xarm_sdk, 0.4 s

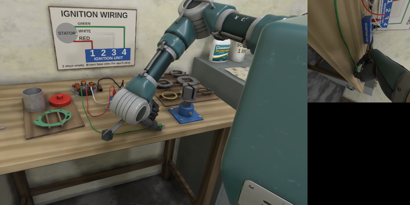R 421 -190 13, -33 -63 -71, 89 -46 0, 9, tips 15 30 125, 15 64 125, 6 44 74, -10 40 66, -21 39 60. Base. Camera 59 288 427, 55 -69 -48, -75 -65 8
arm.set_servo_cartesian([421.3, -190.1, 13.0, 179.9, 45.1, 62.5])
arm.set_gripper_position(83)
arm.move_thumb(14.8, 29.5, 124.7)
arm.move_index(15.1, 63.8, 125.4)
arm.move_middle(6.3, 43.9, 74.0)
arm.move_ring(-9.6, 40.4, 66.2)
arm.move_little(-21.1, 38.9, 59.7)
base.move(0.0, 0.0, 0.0)

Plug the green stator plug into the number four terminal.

arm.set_servo_cartesian([421.1, -189.3, 12.8, 179.9, 45.1, 62.5])
arm.set_gripper_position(0)
arm.move_thumb(15.6, 39.3, 124.8)
arm.move_index(16.4, 54.7, 125.6)
arm.move_middle(6.1, 44.2, 73.3)
arm.move_ring(-9.7, 39.8, 65.4)
arm.move_little(-20.9, 38.8, 59.7)
